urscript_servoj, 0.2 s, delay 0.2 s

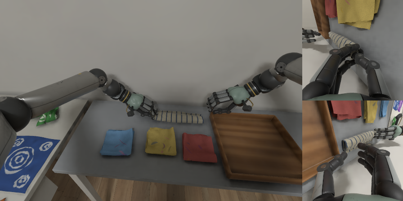R joints 96 47 -102 68 -63 47 32, 637 -230 90, 0 70 -71, 0 71 70, 26, tips 0 -23 145, 23 21 146, 0 21 146, -23 21 147. L joints 78 35 -84 73 -51 32 43, 637 40 34, -1 -79 -61, 2 61 -79, 0, tips 0 5 145, 23 8 143, 0 -10 149, -23 7 143. Torso joints 615. Base. Camera 140 7 550, 75 7 -66, 9 -100 0
servoj([1.6779, 0.8152, -1.7724, 1.1912, -1.0951, 0.8186, 0.5637]) # right
rq_move(202) # right
set_thumb([0.000, -0.023, 0.145]) # right
set_index([0.023, 0.021, 0.146]) # right
set_middle([0.000, 0.021, 0.146]) # right
set_ring([-0.023, 0.021, 0.147]) # right
servoj([1.3552, 0.6069, -1.4708, 1.2746, -0.8976, 0.5529, 0.7563]) # left
rq_move(255) # left
set_thumb([0.000, 0.005, 0.145]) # left
set_index([0.023, 0.008, 0.143]) # left
set_middle([0.000, -0.010, 0.149]) # left
set_ring([-0.023, 0.007, 0.143]) # left
set_torso([0.615])
set_base([0.000, 0.000, 0.0000])

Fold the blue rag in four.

servoj([1.6780, 0.8155, -1.7720, 1.1920, -1.0951, 0.8181, 0.5641]) # right
set_middle([0.000, 0.020, 0.146]) # right
set_ring([-0.023, 0.020, 0.147]) # right
servoj([1.3916, 0.5944, -1.4859, 1.2886, -0.9413, 0.5073, 0.7872]) # left
set_thumb([0.000, -0.010, 0.137]) # left
set_middle([0.000, 0.006, 0.143]) # left
set_base([0.000, 0.000, -0.0001])
